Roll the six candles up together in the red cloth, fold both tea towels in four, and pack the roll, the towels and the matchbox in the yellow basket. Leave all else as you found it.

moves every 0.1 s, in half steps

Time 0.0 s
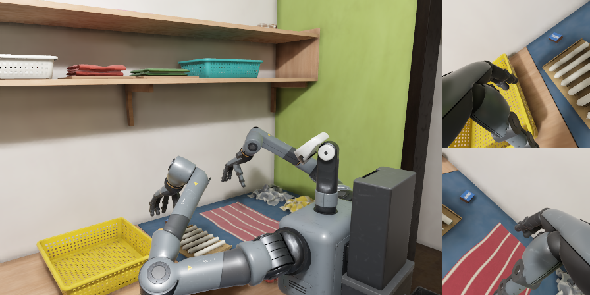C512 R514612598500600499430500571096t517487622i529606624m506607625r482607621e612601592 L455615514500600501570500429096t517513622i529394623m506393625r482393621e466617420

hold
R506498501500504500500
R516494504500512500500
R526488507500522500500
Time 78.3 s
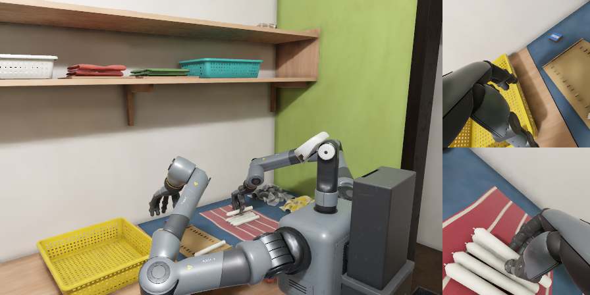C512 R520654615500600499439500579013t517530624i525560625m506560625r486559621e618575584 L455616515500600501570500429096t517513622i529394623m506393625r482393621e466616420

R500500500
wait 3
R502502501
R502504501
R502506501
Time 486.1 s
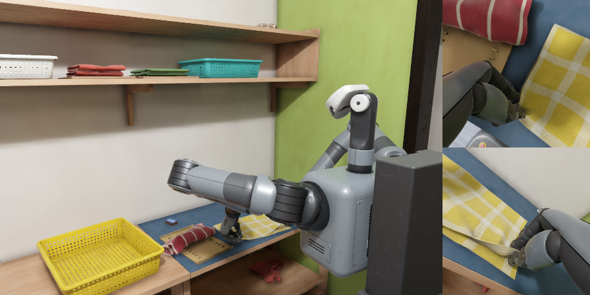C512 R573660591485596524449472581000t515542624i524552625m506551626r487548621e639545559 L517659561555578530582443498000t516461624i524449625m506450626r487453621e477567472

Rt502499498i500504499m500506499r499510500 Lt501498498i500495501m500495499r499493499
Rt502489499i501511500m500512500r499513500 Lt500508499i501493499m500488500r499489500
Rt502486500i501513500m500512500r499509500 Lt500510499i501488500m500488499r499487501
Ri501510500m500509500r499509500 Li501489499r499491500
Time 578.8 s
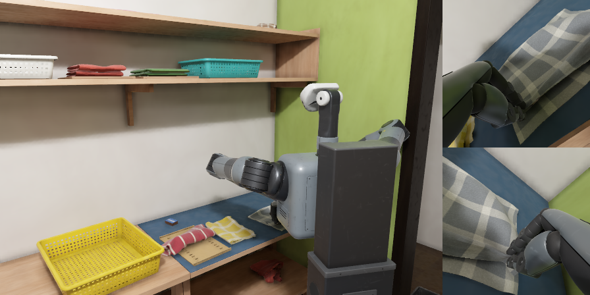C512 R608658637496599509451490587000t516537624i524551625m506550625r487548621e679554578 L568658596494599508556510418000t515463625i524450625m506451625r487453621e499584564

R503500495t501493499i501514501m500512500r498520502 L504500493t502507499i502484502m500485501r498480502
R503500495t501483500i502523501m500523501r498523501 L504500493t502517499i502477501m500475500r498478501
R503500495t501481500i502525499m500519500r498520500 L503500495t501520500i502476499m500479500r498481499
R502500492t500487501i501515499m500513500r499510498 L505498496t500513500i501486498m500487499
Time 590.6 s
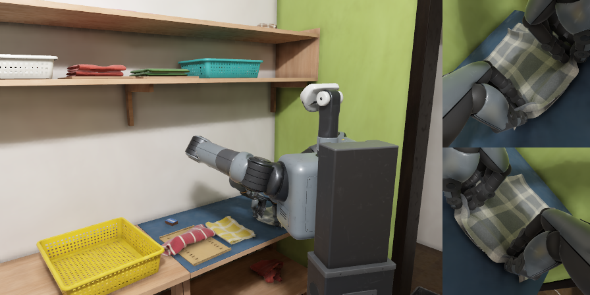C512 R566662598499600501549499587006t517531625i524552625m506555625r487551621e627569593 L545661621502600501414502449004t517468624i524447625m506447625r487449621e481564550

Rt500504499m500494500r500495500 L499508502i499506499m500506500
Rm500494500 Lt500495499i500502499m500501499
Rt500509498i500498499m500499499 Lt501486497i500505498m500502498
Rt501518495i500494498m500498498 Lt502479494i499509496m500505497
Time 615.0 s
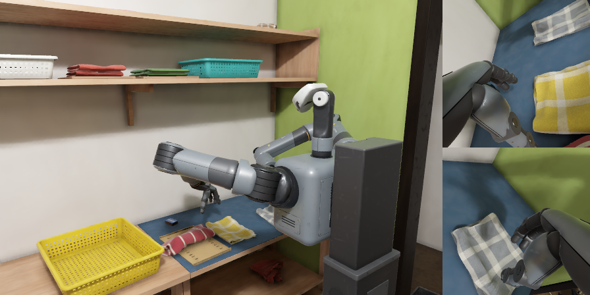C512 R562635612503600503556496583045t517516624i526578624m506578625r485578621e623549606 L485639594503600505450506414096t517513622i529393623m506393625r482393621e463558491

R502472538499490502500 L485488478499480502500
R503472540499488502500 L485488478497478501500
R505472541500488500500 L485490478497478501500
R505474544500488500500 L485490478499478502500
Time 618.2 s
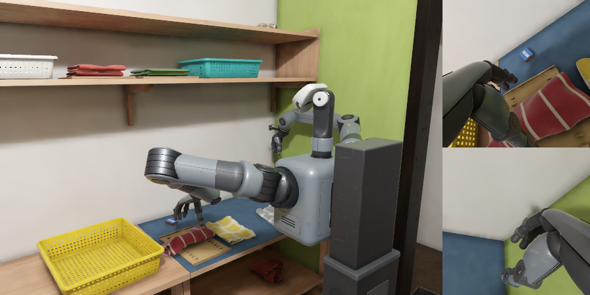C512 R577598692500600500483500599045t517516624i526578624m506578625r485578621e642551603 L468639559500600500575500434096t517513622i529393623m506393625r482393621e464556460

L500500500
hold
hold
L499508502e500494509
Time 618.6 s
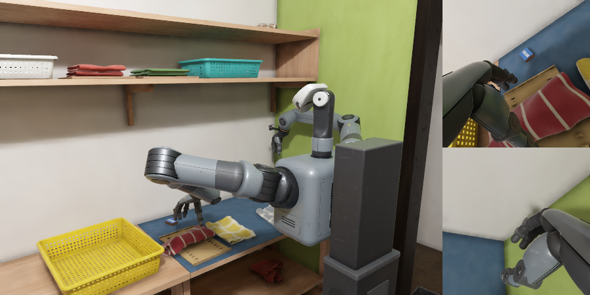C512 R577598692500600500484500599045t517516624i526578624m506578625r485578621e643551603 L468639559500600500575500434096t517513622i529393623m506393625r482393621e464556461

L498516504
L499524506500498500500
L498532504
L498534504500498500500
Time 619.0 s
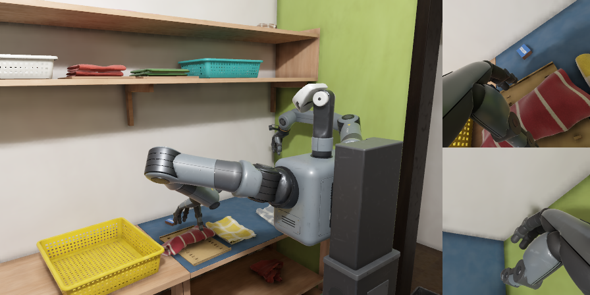C512 R577598692500600500484500599045t517516624i526578624m506578625r485578621e643551603 L468645560500600500576500434096t517513622i529393623m506393625r482393621e463557464

L498536504
L498536504
L500534500
L500528500
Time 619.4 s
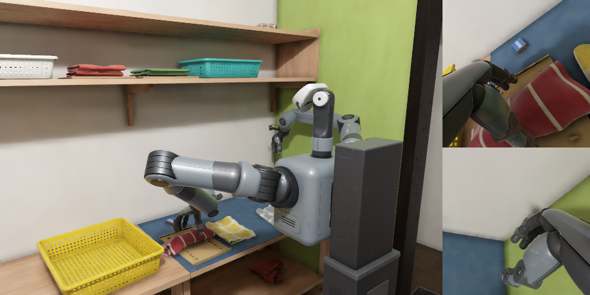C512 R577598692500600500484500599045t517516624i526578624m506578625r485578621e643550603 L467653560500600500576500435096t517513622i529393623m506393625r482393621e461560468

L500520500
L500510500
hold
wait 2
L500502500
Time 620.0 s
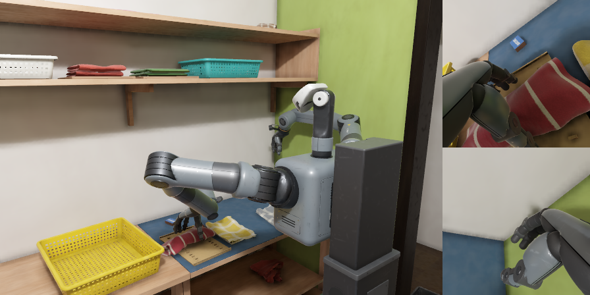C512 R577598692500600500484500599045t517516624i526578624m506578625r485578621e643550603 L467655561500600500576500435096t517513622i529393623m506393625r482393621e461561469

R500500500 L500506500
L501506498
L501506498
L500506500
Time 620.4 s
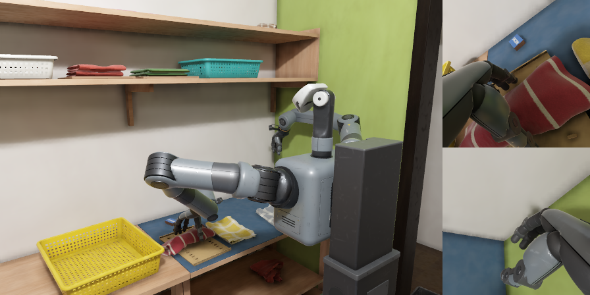C512 R577598692500600500484500599045t517516624i526578624m506578625r485578621e643551603 L467656560500600500576500435096t517513622i529393623m506393625r482393621e461562469

L500506500
L500508500
L500508500
L500506500
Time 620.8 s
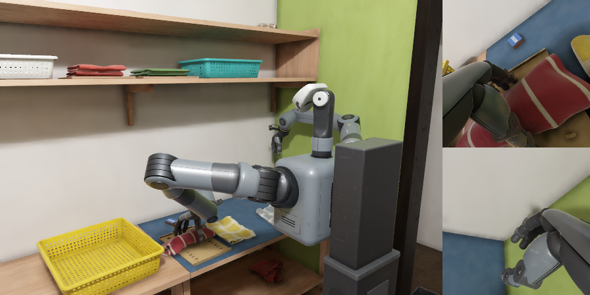C512 R577598692500600500484500599045t517516624i526578624m506578625r485578621e643551603 L467658560500600500576500435096t517513622i529393623m506393625r482393621e461563470

L500506500
L500506500
L500506500
L500506500
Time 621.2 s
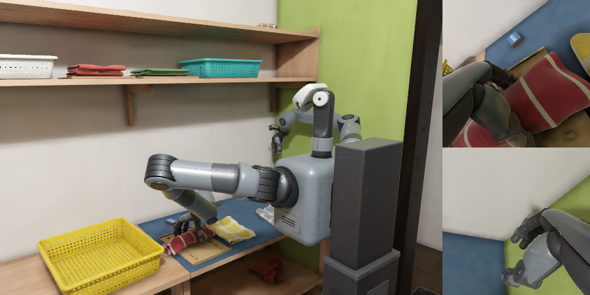C512 R577598692500600500484500599045t517516624i526578624m506578625r485578621e643551603 L467660561500600500576500435096t517513622i529393623m506393625r482393621e460564471

L501506498
L501506498
L500508500
L500508500
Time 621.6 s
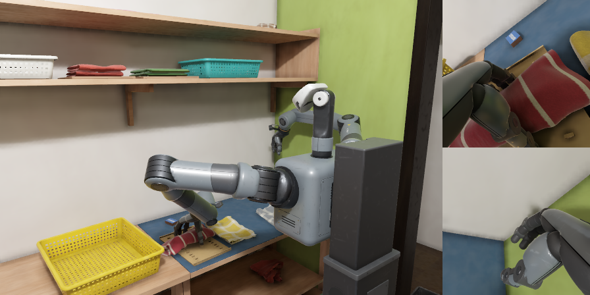C512 R577598692500600500484500599045t517516624i526578624m506578625r485578621e643551603 L467661561499600500576501435096t517513622i529393623m506393625r482393621e460564471

L500500500
hold
L500500500i500501500
hold
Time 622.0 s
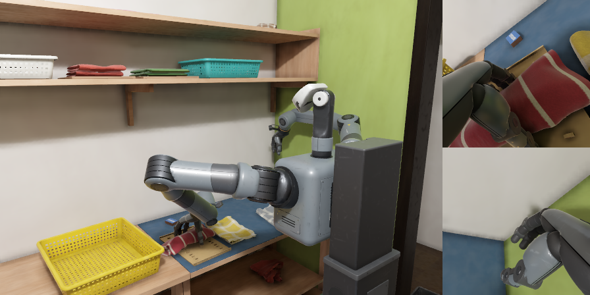C512 R577598692500600500484500599045t517516624i526578624m506578625r485578621e643551603 L467661561499600500576501435096t517513622i529394623m506393625r482393621e460564471

hold
hold
L500498500t500498501i499508502m500503500r500503500
L500498500502500501500t500492502i499513502m500509500r501508500
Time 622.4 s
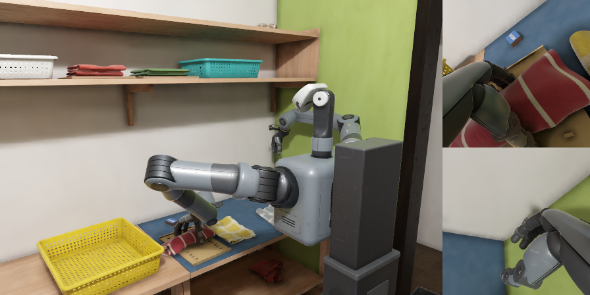C512 R577598692500600500484500599045t517516624i526578624m506578625r485578621e643551603 L467660561499600500576501435096t517512622i529398624m506395625r482395621e460564471

Lt500488502i498516501m500512500r501511500
Lt500487501i499513500m500512500r501511500
Li499511500m500512500r501511500
Lt500498501i499506500m500512500r501511500
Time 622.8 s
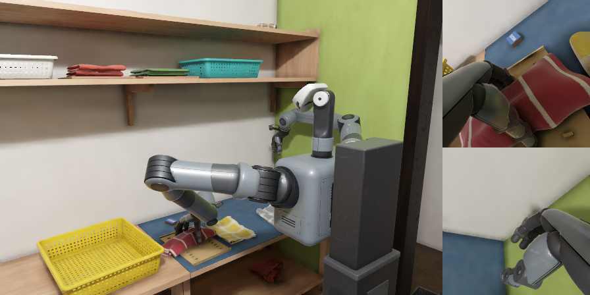C512 R577598692500600500484500599045t517516624i526578624m506578625r485578621e643551603 L467660560499600501576501435073t516501625i527412625m506411625r484410621e460564471

Lt500507499m500511500r501511500
L500500500i500505500m500505500r500504500
Li500505500m500505500r500505500
Lt500494501i500502500m500501500r500505500
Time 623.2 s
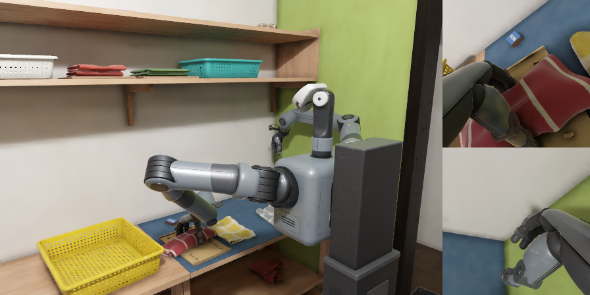C512 R577598692500600500484500599045t517516624i526578624m506578625r485578621e643551603 L467660561499600501576501435075t516509623i527417625m506417625r484417621e460564471

Lt501485503i500505500m500503500
Lt501478502i499509499m500504499r500504500
Lt501478502i499510499m500505499r500503499
Lm500505499r500503499
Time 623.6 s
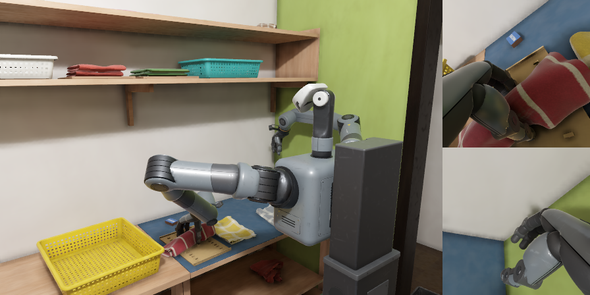C512 R577598692500600500484500599045t517516624i526578624m506578625r485578621e643551603 L467660560499600501576501435053t517492626i526423624m506422624r485421621e460564471

Lt500488499i500507499m500505499r500503500
Lr500502500
Li499508499r500502500
Lt501488499i499509499m500505500r500503500
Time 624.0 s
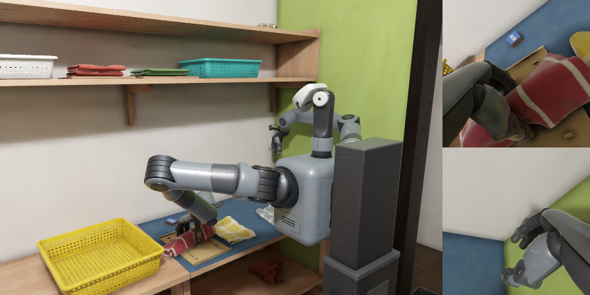C512 R577598692500600500484500599045t517516624i526578624m506578625r485578621e643551603 L467660560499600501576501435052t517492625i526424624m506423624r485422621e460564471

Lt501487499i499509499m500506500
Lt501486499i499510499m500507500
Lt501485499i499511499m500508499r500503499
Lt501484498i499511498
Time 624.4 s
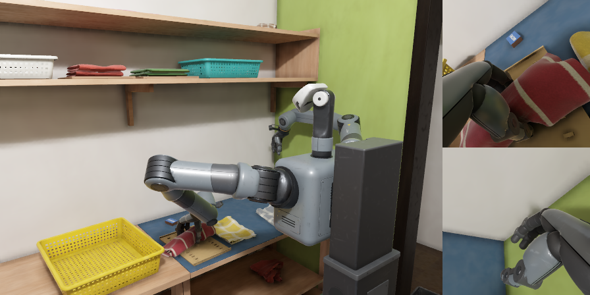C512 R577598692500600500484500599045t517516624i526578624m506578625r485578621e643551603 L467660560499600501576501435039t517485624i526430624m506429624r485424621e460564471

Lt501486498i499510498m500509498
Li499508500m500508500r500501500
Lt500497499i499506500m500506500
Lt500498500
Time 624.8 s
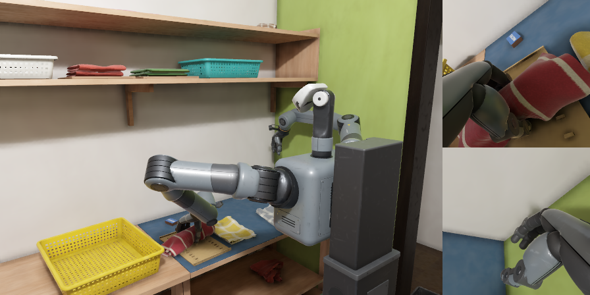C512 R577598692500600500484500599045t517516624i526578624m506578625r485578621e643551603 L467660561499600501576501435032t517482623i525433625m506434624r485426620e460564471

Lt500498500m500504500
Lt500498500i500504500r500499501
Lt500498500
hold
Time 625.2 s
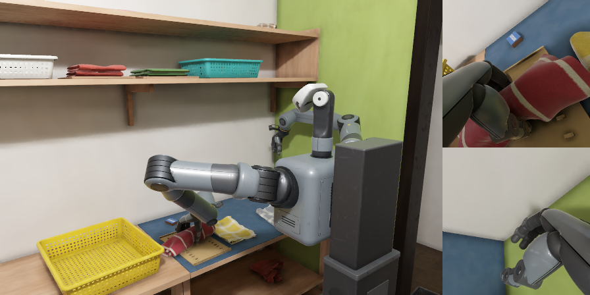C512 R577598692500600500484500599045t517516624i526578624m506578625r485578621e643551603 L467660561499600501576501435033t517485623i525434625m506436625r485425621e460564471

Li500504499r500501500
hold
hold
Lt501491500i499507499m500504499r500501500
Lt501485498i499510497m500506498r500502499
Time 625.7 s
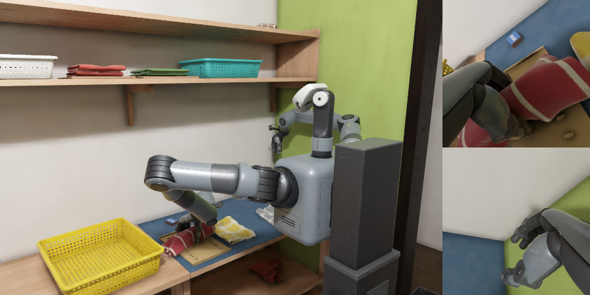C512 R577598692500600500484500599045t517516624i526578624m506578625r485578621e643551603 L467660561499600501576501435033t517485623i525435625m506436625r485426621e460564471

Lt501479496i499513496m500508497r500503499
hold
hold
Lt502481497r500501500
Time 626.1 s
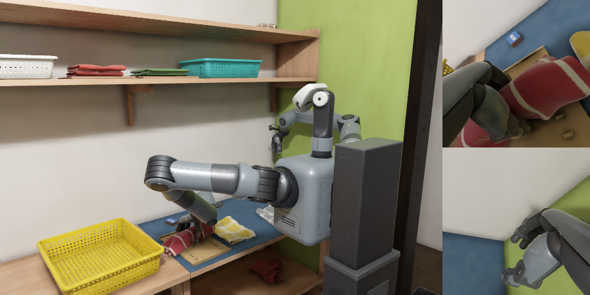C512 R577598692500600500484500599045t517516624i526578624m506578625r485578621e643551603 L467660560499600501576501435030t516483623i525435625m506436625r485428620e460564471

hold
hold
Lr500501500
hold
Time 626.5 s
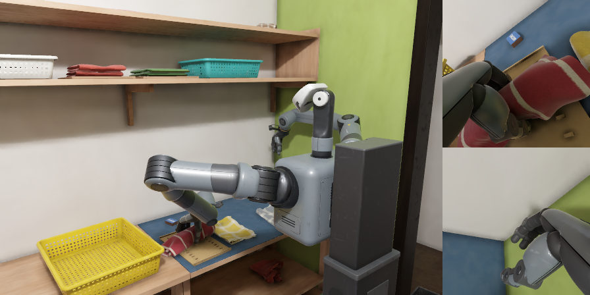C512 R577598692500600500484500599045t517516624i526578624m506578625r485578621e643551603 L467660560499600501576501435030t516483623i525435625m506436625r485429620e460564471

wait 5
L500496500
L500492500
L500488500
L500486500
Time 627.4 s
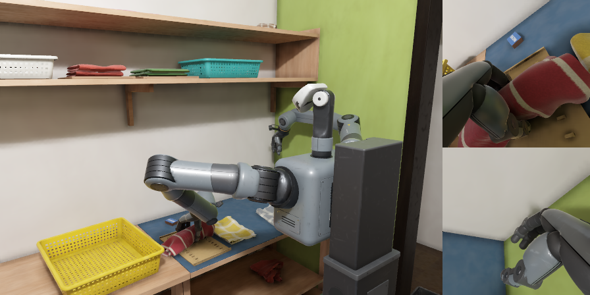C512 R577598692500600500484500599045t517516624i526578624m506578625r485578621e643551603 L467659561499600501576501435030t516483623i525435625m506436625r485429620e460564470

L500486500i499513497
L501486498
L500484500
L500484500
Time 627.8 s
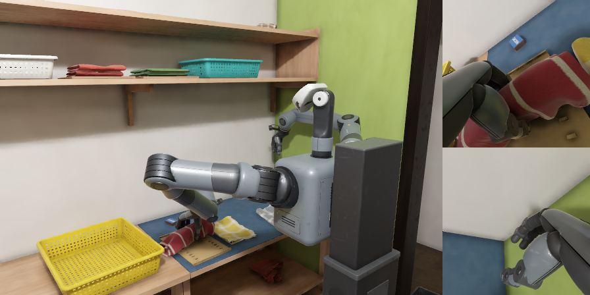C512 R577598692500600500484500599045t517516624i526578624m506578625r485578621e643551603 L467657560499600501576501435031t516483623i525435625m506436625r485429620e461563469

L500486500r500502500
L500486500
L500486500
L501486498
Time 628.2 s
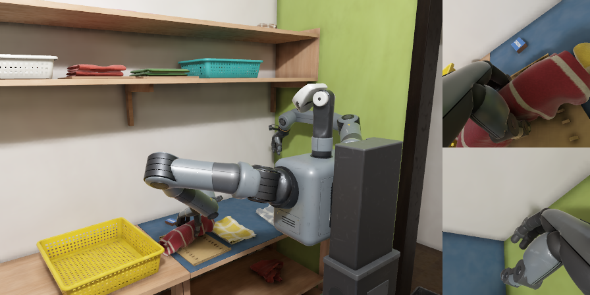C512 R577598692500600500484500599045t517516624i526578624m506578625r485578621e643551603 L467654561499600501576501435030t516483623i525435625m506436625r485429621e461562468

L501486498r500502500
L500486500
L500484500
L502484501r500503499
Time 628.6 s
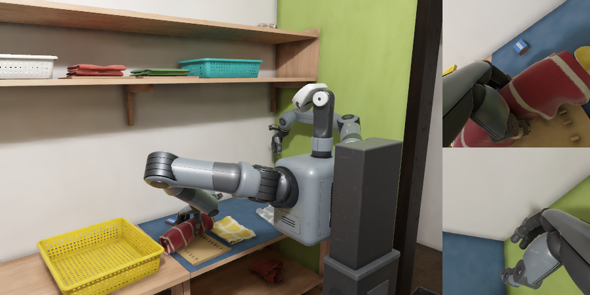C512 R577598692500600500484500599045t517516624i526578624m506578625r485578621e643551603 L467651560499600501576501435030t516483623i525435625m506436625r485430621e461561466

L502486501
L500486500
L500488500r500502500
L500492500
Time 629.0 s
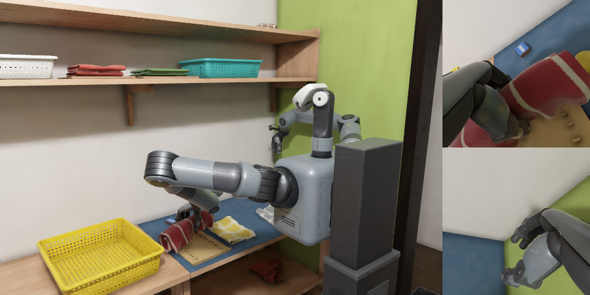C512 R577598692500600500484500599045t517516624i526578624m506578625r485578621e643551603 L467648561499600501576501435030t516483623i525435625m506436625r485430621e462560466

hold
hold
Lr500503499
hold
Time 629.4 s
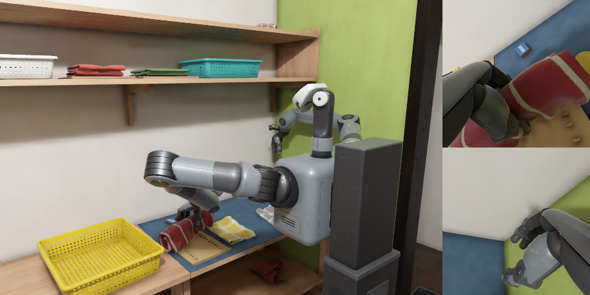C512 R577598692500600500484500599045t517516624i526578624m506578625r485578621e643551603 L467648561499600501576501435030t516483623i525435625m506436625r485430621e462559465

hold
hold
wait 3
L500494500
L500490500498500499500
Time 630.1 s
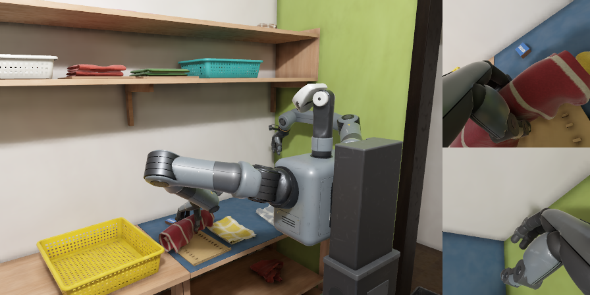C512 R577598692500600500484500599045t517516624i526578624m506578625r485578621e643551603 L467647561499600501576501435030t516483623i525435625m506436625r485430621e462559465

L499486502
L496482503
L495478504
L494474506
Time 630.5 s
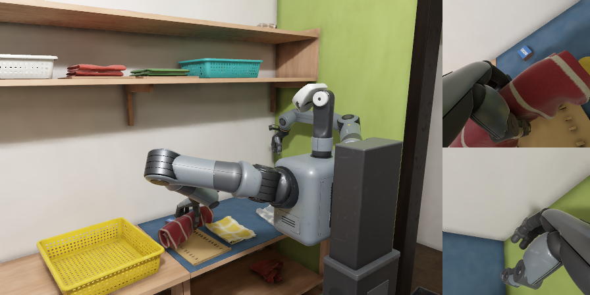C512 R577598692500600500484500599045t517516624i526578624m506578625r485578621e643551603 L466644561500600500576500435030t516483623i525435625m506436625r485430621e462558465

L490472506498502499500
L488470505
L486468504
L485466503e507482492
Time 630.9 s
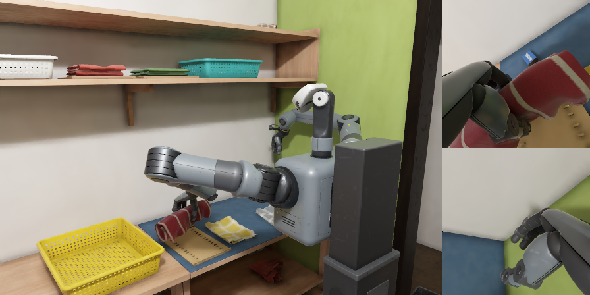C512 R577598692500600500484500599045t517516624i526578624m506578625r485578621e643551603 L464637562500600500575499434030t516483623i525435625m506436625r485430621e463556463

L481466501
L477466501
L471470498
L470470497498502499500
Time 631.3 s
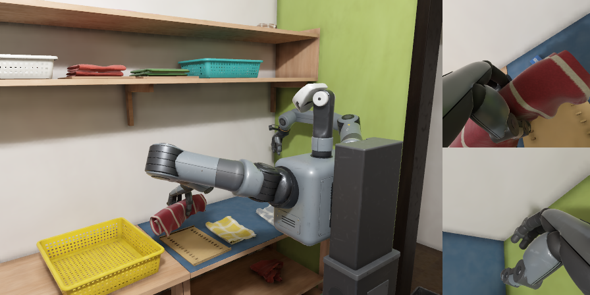C512 R577598692500600500484500599045t517516624i526578624m506578625r485578621e643550603 L458630562501600499575499434030t516483623i525435625m506436625r485430621e464553460

L467472493
L464476491
L458480489
L457482488499502502500
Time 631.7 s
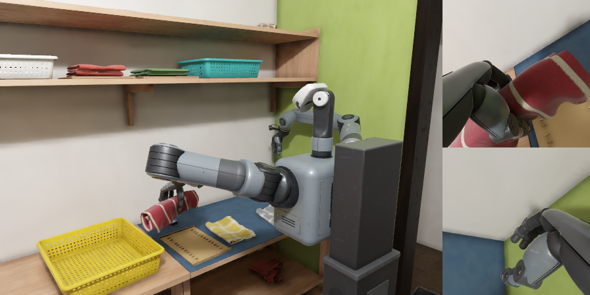C512 R577598692500600500484500599045t517516624i526578624m506578625r485578621e643550603 L451626561501600499575498433030t516483623i525435625m506436625r485430621e466553456

L453484486
L452486483500502500500
L449488481
L447490480500502500500
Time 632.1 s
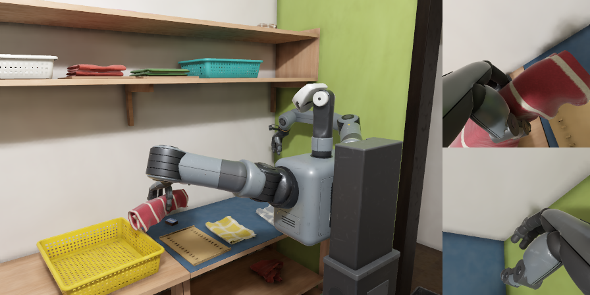C512 R577598692500600500484500599045t517516624i526578624m506578625r485578621e643550603 L439623557501600499573498432030t516483623i525435625m506436625r485430621e467553452

L447492480
L445492479502502501500
L445494476
L445496476499502502500
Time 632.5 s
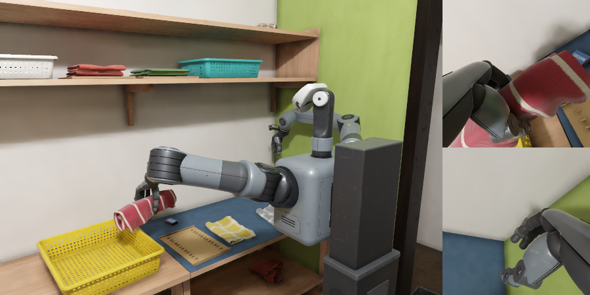C512 R577598692500600500484500599045t517516624i526578624m506578625r485578621e643550603 L426622552501600499572499431030t516483623i525435625m506436625r485430621e468553449

L445496476
L446494477500502500500
L446494477500502500500
L448496478499502502500
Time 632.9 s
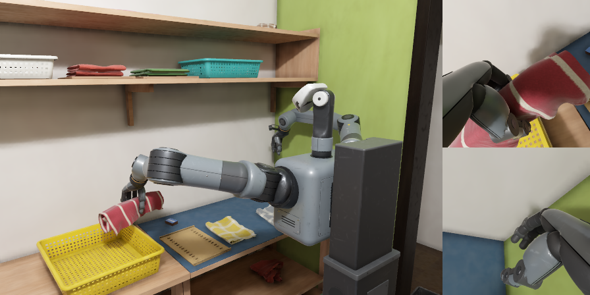C512 R577598692500600500484500599045t517516624i526578624m506578625r485578621e643550603 L414621547501600499571499430030t516483623i525435625m506436625r485430621e468554449

L450498479499502502500
L450498479500502500500
L452498480500502500500e499492511
L453498481
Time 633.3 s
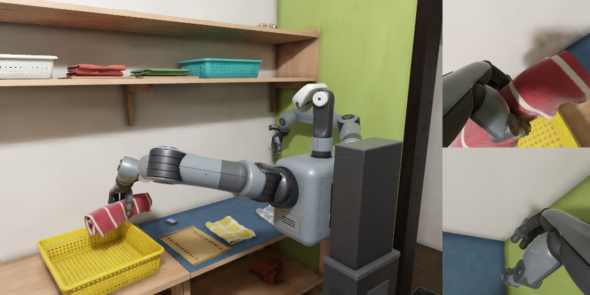C512 R577598692500600500484500599045t517516624i526578624m506578625r485578621e643551603 L405622543501600499570499429030t516483623i525435625m506436625r485430621e468553450

L455496482501502503500
L458500481
L460502482500502500500
L461504483
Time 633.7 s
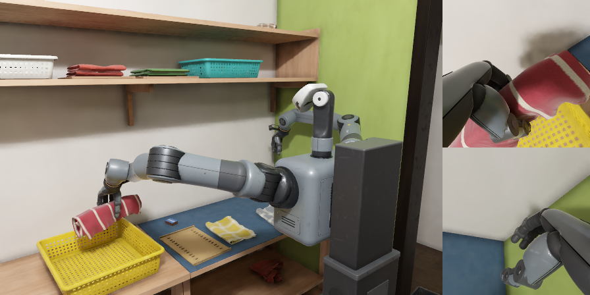C512 R577598692500600500484500599045t517516624i526578624m506578625r485578621e643551603 L394622539501600499569499428030t516483623i525435625m506436625r485430621e467553453

L463504484500502500500
L466506483
L471508486
L473510487499502502500
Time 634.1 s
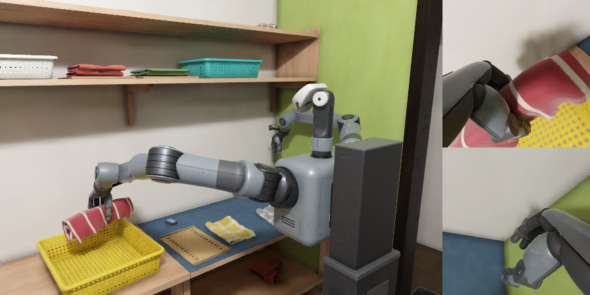C512 R577598692500600500484500599045t517516624i526578624m506578625r485578621e643551603 L387624536501600499568499427030t516483623i525435625m506436625r485430621e465554456

L475512488
L478514490
L482518490
L484518491
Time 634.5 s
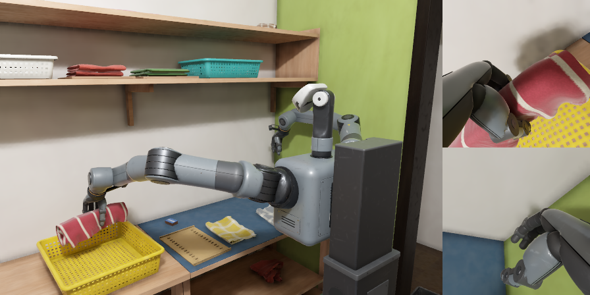C512 R577598692500600500484500599045t517516624i526578624m506578625r485578621e643551603 L382628533500600499568499426030t516483623i525435625m506436625r485430621e464556459

L486520492
L489522494500500500500
L493522496
L495522497
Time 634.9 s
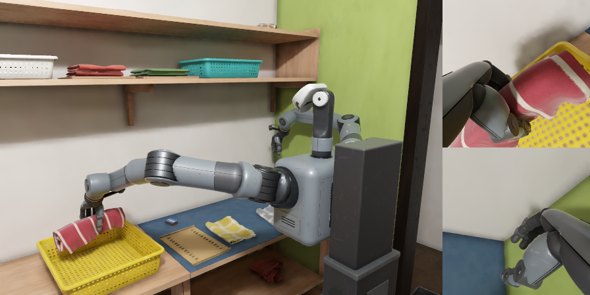C512 R577598692500600500484500599045t517516624i526578624m506578625r485578621e643551603 L379633532501600499568499426030t516483623i525435625m506436625r485430621e463558462

L496520495
L497518496500502500500
L499516497
L500512500
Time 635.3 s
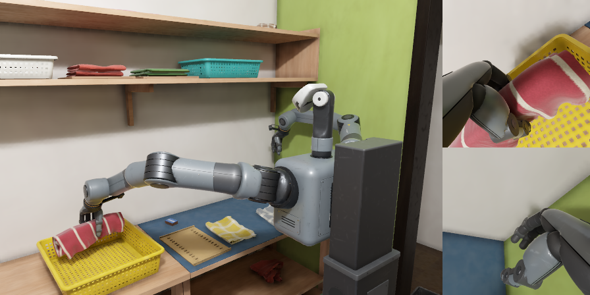C512 R577598692500600500484500599045t517516624i526578624m506578625r485578621e643551603 L379637532501600499567499426030t516483623i525435625m506436625r485430621e462560463

L501508498
L501504498
hold
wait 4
L502496501
